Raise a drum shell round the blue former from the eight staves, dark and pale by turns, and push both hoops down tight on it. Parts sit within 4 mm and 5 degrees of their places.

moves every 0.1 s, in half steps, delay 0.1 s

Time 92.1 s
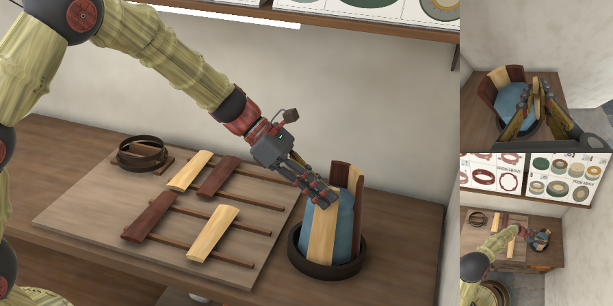C531 R554662474574557466463492407012e443557439

hold
hold
R500488500
R500478500
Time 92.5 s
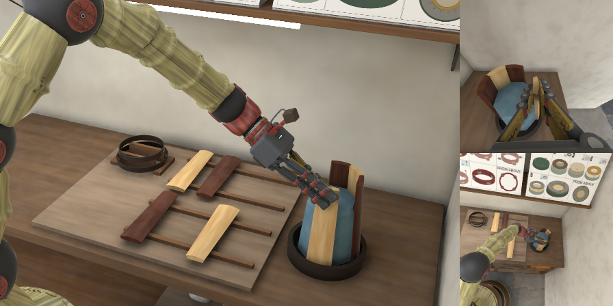C531 R554662473574557466464492407011e443557439

R500468500
R500464496502498499500
R501468483502492499500
R507476468500482500500
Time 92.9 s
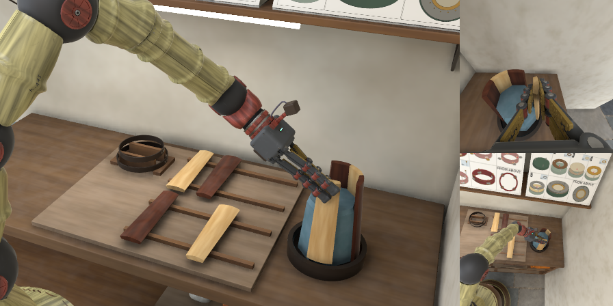C531 R554657474575557466464492407011e441555437

R523480461501468502500
R536484462503458501500
R540488469503452501500
R538494478502450499500
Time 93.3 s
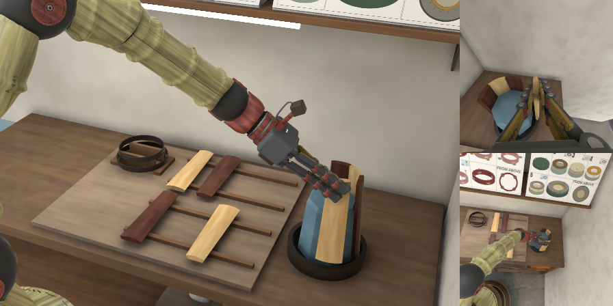C531 R559653467580558483484493402011e437550427

R533498490502448499500
R527504498502448499500
R517506509502454499500
R505506516500464500500
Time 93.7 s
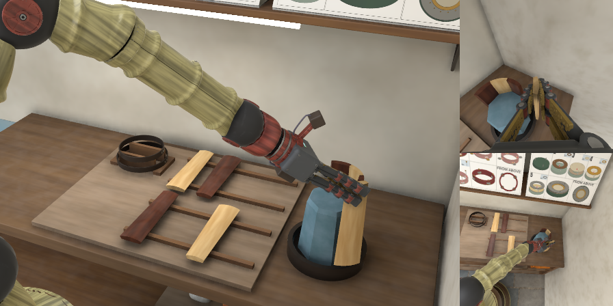C531 R566653465581557513520494402011e434551417

R495504519500476500500
R491500520500486500500
R492498514
hold
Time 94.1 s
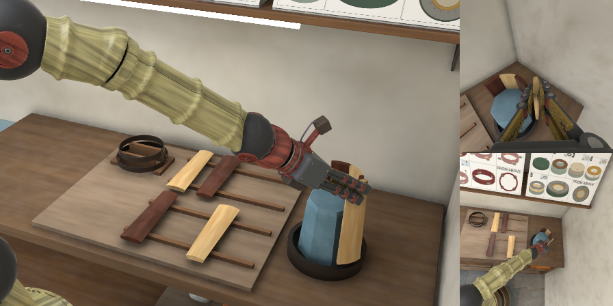C531 R566655468577558528538494408011e431559413

R500498500502498499500
hold
hold
hold
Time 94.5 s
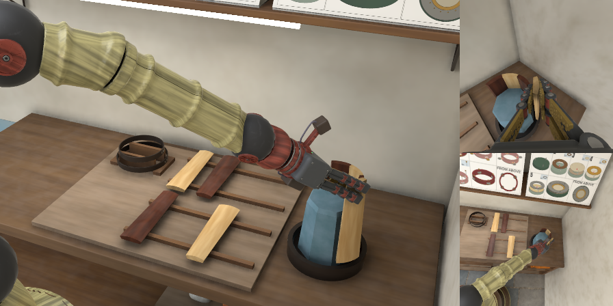C531 R567655469576557529539495408011e430562413

hold
hold
R496496500
hold
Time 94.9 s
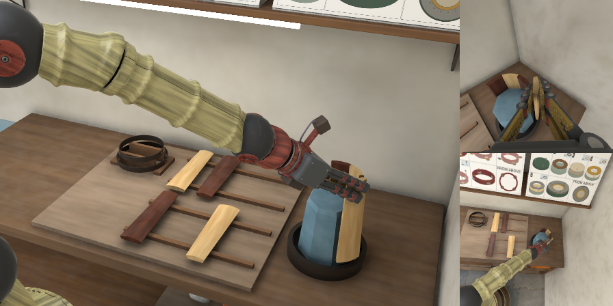C531 R566655469576557529539495408011e430561413

hold
R497498499
hold
hold
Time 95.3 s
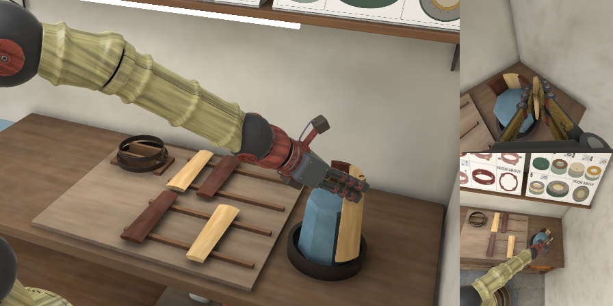C531 R566655469576557529539495408011e430561413

R494504506496498500500
R491510512493496500500
R493514516e520492514
R494512510e514504508
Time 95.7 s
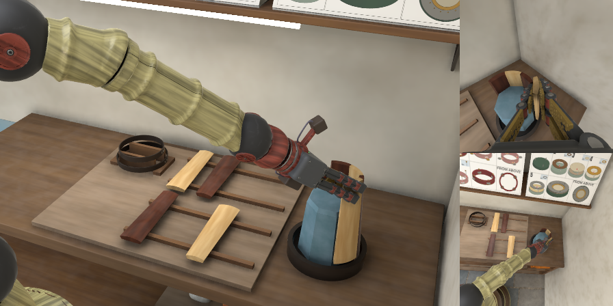C531 R565656471576558529541492409011e432560414

R496514505e510510506
R495520499
R499516498
R499508498
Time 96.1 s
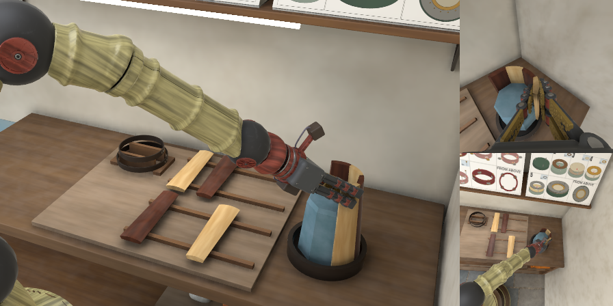C531 R565661472576558529541492409011e433561415

R499504498
hold
hold
R497500499500500500540
R497500499500500500540
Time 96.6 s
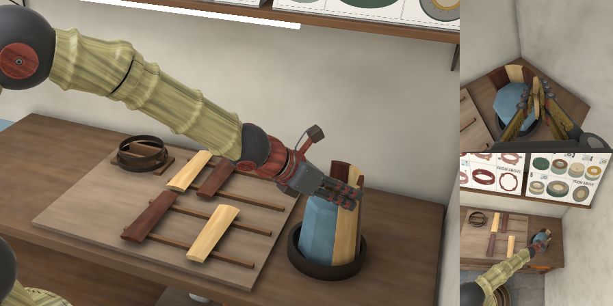C531 R565662472576558529541492409011e433563415

R499500498500500500540
R499500498501500502540
R499498498501500502540
R499494498500500500540
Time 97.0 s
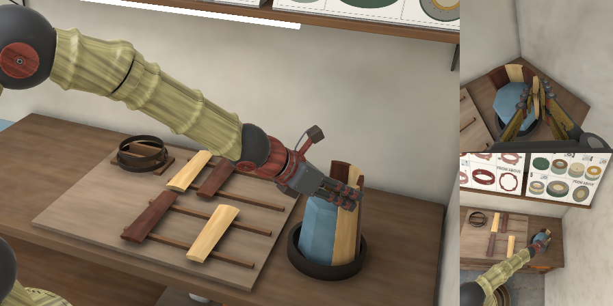C531 R565662472576559529541492409016e433563415

R496496498500500500540
R497498499500500500534
R499496498
R499496498
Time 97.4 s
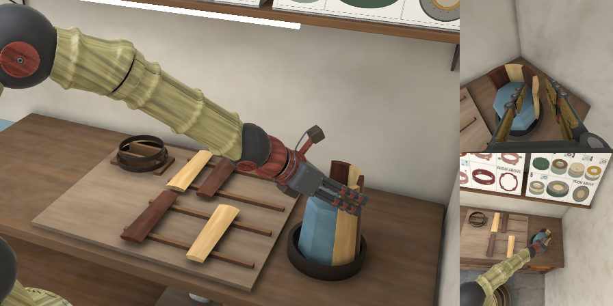C531 R565662472576559529541492409049e433563415

hold
hold
R495494499
R482486492
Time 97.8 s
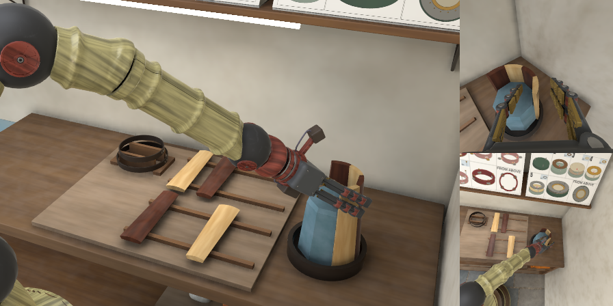C531 R565662472576559529541492409065e433563415

R469474486
R460466484
R459466485502502499500
R455472487509510499500
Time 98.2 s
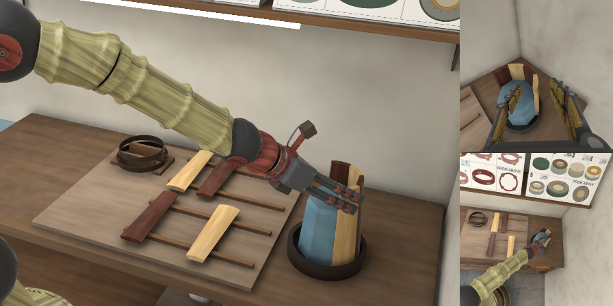C531 R560658470576558529541492409065e428559413

R450476490517520501500
R439486499526530505500
R430498511534540506500
R424510522536544509500
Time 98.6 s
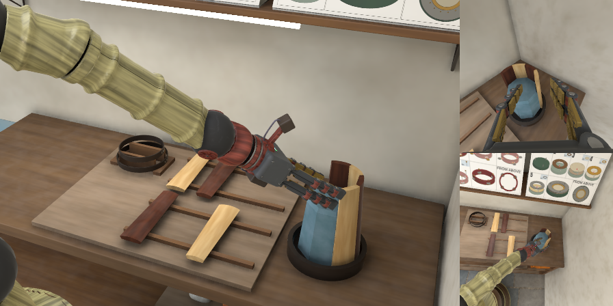C531 R549653469579556526529503404065e419553410

R423518527537546511500
R423524531534546515500
R424530536533548516500
R422534541531548517500
